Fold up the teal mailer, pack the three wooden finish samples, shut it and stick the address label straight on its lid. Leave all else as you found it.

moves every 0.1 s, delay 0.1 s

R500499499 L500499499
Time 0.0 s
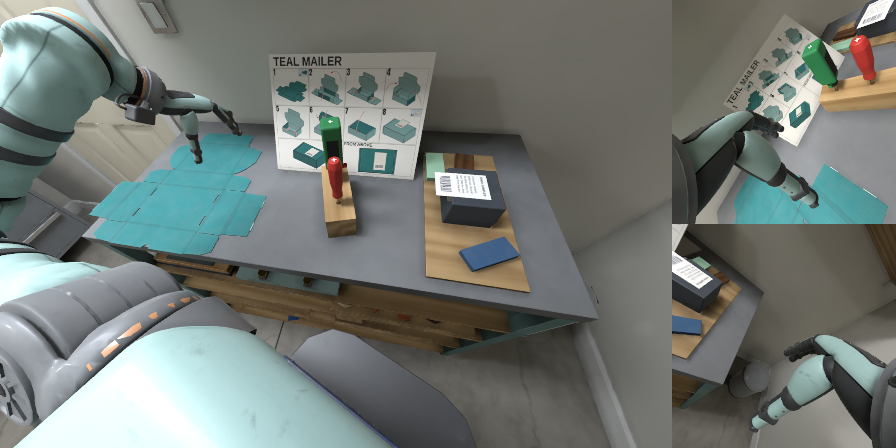C555 R613555263500600500553500585081t513490603i518589604m503590605e614520170 L436563347500600500447500415080t513510603i518411604m503411605e374551283 E533548

E509500
E533501
E566502
E598503
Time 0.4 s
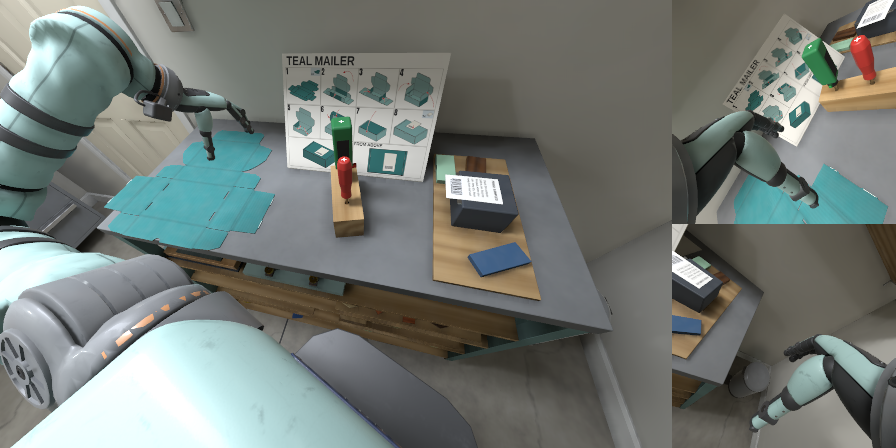C555 R615555255500600500559500580081t513490603i518589604m503590605e610521162 L445563351500600500441500420080t513510603i518411604m503411605e379551292 E537548

L499498499 E621504
E630505
E624504
E603504
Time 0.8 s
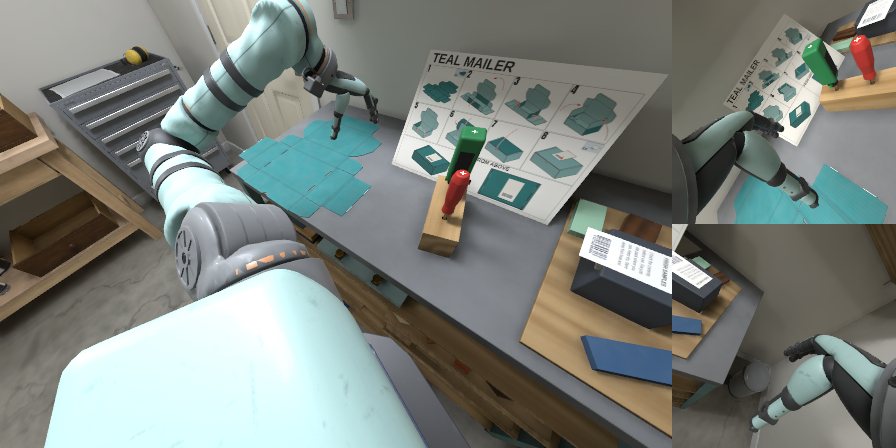C552 R612556195500600500591500541081t513490603i518589604m503590605e561521117 L510564363500600500409500459080t513510603i518411604m503411605e424552344 E566549

E569502
hold
hold
hold
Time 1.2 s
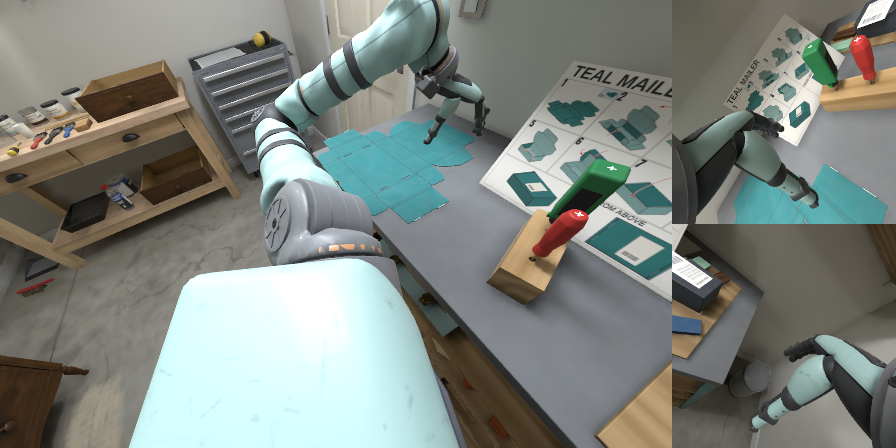C550 R596556164500600500599500512081t513490603i518589604m503590605e524522104 L549564354500600500401500488080t513510603i518411604m503411605e460553361 E583550

hold
hold
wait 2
B499502501
B497507503
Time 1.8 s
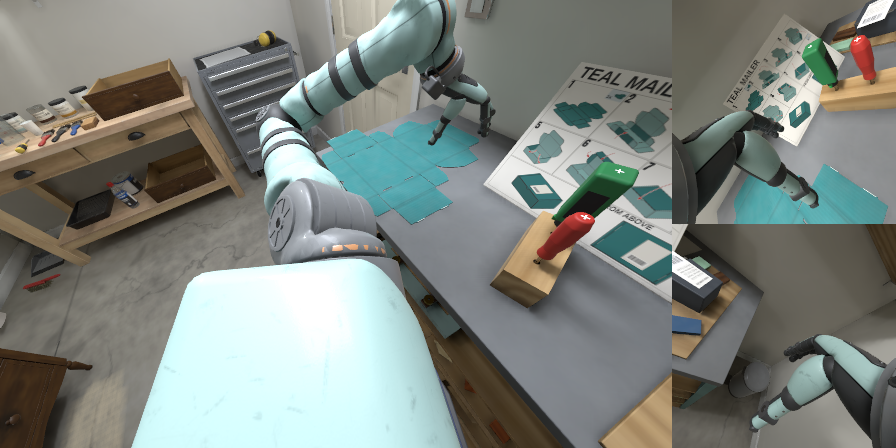C550 R595556163500600500599500511081t513490603i518589604m503590605e523522104 L550564354500600500401500489080t513510603i518411604m503411605e462553362 E584550

B495514505
R497497503 B492521508
B489527510
B487534513
